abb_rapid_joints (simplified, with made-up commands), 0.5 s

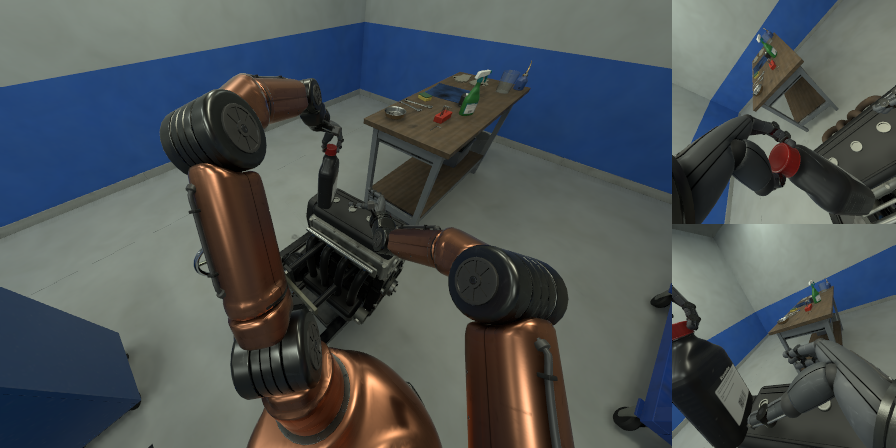R joints -39 73 7 83 -4 -38 62, 483 386 1105, 0 97 -25, 100 -1 -1, 81, tips 13 -9 104, 18 87 105, 4 88 105, -10 88 102. L joints 50 17 20 80 -11 38 -21, 485 518 1218, 0 0 -100, -97 -24 0, 19, tips -12 -25 98, 21 -51 104, 12 -62 105, -8 -36 47. Torso joints 219. Camera 37 57 1605, 46 46 -76, 71 -71 0
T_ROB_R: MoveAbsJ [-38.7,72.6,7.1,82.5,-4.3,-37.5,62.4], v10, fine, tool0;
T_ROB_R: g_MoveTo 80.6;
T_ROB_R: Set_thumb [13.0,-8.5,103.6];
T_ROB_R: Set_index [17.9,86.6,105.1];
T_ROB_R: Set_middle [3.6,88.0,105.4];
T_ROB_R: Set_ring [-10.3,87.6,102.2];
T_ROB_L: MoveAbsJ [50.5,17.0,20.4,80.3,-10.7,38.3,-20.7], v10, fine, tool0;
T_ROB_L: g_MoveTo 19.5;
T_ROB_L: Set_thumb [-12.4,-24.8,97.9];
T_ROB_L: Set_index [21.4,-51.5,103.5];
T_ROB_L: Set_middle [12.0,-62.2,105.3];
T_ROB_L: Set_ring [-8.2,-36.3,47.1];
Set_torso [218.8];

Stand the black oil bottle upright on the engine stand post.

T_ROB_R: MoveAbsJ [-37.4,65.2,7.1,93.0,-5.3,-40.3,62.5], v100, fine, tool0;
T_ROB_R: Set_thumb [13.0,-9.0,103.7];
T_ROB_R: Set_index [18.0,87.8,105.0];
T_ROB_R: Set_middle [3.6,88.2,105.6];
T_ROB_L: MoveAbsJ [67.3,5.9,22.6,91.9,8.8,38.1,-43.9], v300, fine, tool0;
T_ROB_L: g_MoveTo 14.8;
T_ROB_L: Set_thumb [19.3,-59.3,83.7];
T_ROB_L: Set_index [17.7,-40.1,98.8];
T_ROB_L: Set_middle [4.3,-36.8,93.8];
